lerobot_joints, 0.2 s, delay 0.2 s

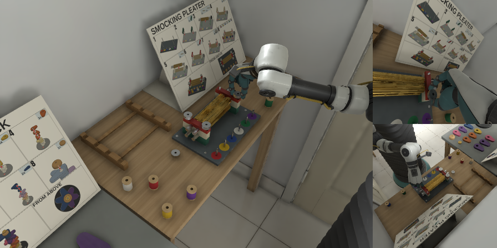R joints 8 21 92 -12 -81 61, 448 -446 97, 0 -1 -100, 50 -87 1, 5, tips 4 31 125, 27 59 126, 6 44 69, -10 42 62, -22 41 56. Torso joints 408. Base. Camera 536 402 789, 6 -70 -71, -99 -12 3
{"j1.pos": 8.2, "j2.pos": 20.8, "j3.pos": 91.8, "j4.pos": -11.8, "j5.pos": -80.6, "j6.pos": 60.6, "grip.pos": 5, "thumb_x.pos": 4.0, "thumb_y.pos": 31.4, "thumb_z.pos": 125.0, "index_x.pos": 26.8, "index_y.pos": 58.6, "index_z.pos": 125.9, "middle_x.pos": 6.4, "middle_y.pos": 44.2, "middle_z.pos": 69.4, "ring_x.pos": -10.1, "ring_y.pos": 41.6, "ring_z.pos": 61.7, "little_x.pos": -21.8, "little_y.pos": 40.7, "little_z.pos": 55.7, "t1.pos": 407.7, "forward.pos": 0.0, "left.pos": 0.0, "turn_left.pos": 0.0}

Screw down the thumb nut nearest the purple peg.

{"j1.pos": 8.3, "j2.pos": 20.8, "j3.pos": 91.8, "j4.pos": -11.8, "j5.pos": -80.7, "j6.pos": 60.6, "grip.pos": 0, "thumb_x.pos": 19.9, "thumb_y.pos": 45.0, "thumb_z.pos": 120.1, "index_x.pos": 17.7, "index_y.pos": 47.2, "index_z.pos": 121.0, "middle_x.pos": 6.4, "middle_y.pos": 44.1, "middle_z.pos": 69.5, "ring_x.pos": -10.2, "ring_y.pos": 41.5, "ring_z.pos": 61.0, "little_x.pos": -21.5, "little_y.pos": 40.8, "little_z.pos": 55.7, "t1.pos": 407.7, "forward.pos": -0.2, "left.pos": 0.1, "turn_left.pos": 0.0}
